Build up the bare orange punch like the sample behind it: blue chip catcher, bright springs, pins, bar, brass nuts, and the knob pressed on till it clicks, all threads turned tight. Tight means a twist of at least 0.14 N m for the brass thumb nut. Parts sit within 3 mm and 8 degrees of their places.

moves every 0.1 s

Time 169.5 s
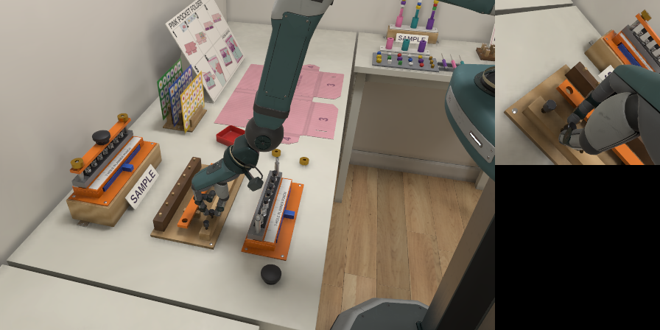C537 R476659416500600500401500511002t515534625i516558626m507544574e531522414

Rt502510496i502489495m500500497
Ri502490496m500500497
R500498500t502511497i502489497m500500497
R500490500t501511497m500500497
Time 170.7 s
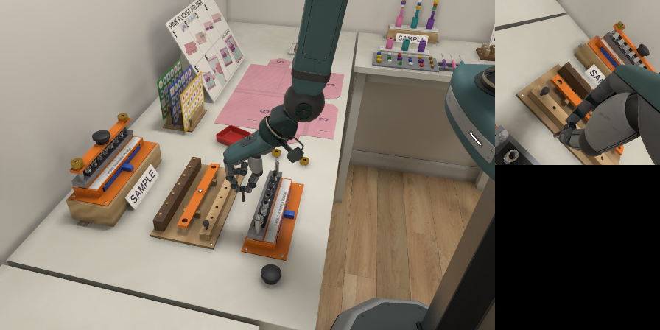C537 R496641416500600500401500512001t515534624i516557626m507544564e541502414

R523503497m500501498
R513502497
R506501498
hold
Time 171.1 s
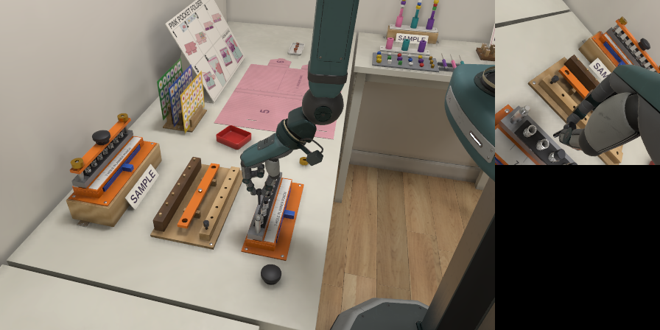C537 R503642414500600500401500512002t515534624i516557626m507545563e541502413

hold
hold
R504502499501498502500
R508505497502497504500
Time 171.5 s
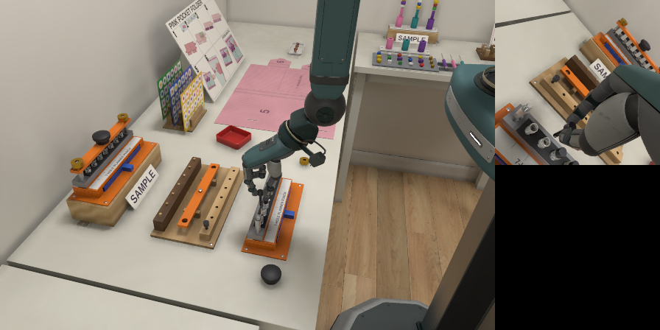C537 R504643414498600501401498511002t515534624i516557626m507545563e541502413

R507508497
R504510499501499502500
R501512500
R500513500
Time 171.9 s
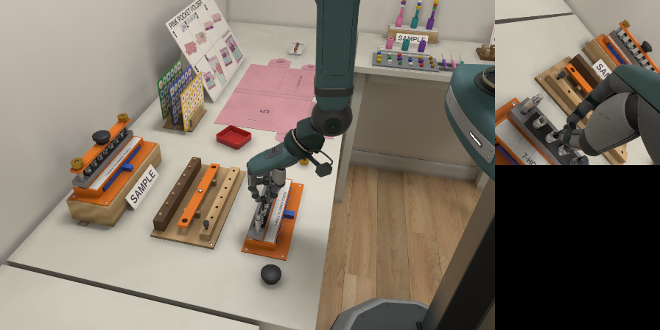C537 R505647414496600502401496509002t515534624i516557626m507545563e538507413

R500511499
R500509500
R500510500
R500511500
